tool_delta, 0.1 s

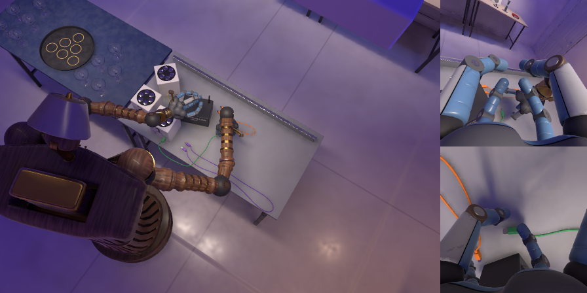R 149 2032 844, 8 100 -5, -99 8 -8, 24, tips 0 -21 179, 146 0 157, 0 22 179, -146 0 157. L -38 1744 939, 83 16 53, 26 -96 -12, 34, tips 0 27 179, 27 0 179, 0 -27 179, -27 0 179. Base. Camera 2877, 5 93 35, 100 -5 0

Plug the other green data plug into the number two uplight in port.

R461511496495496530501t500500500m500500500r500500501 L500500500500500500501t500500500i500500500m500500500r500500500 B500500500
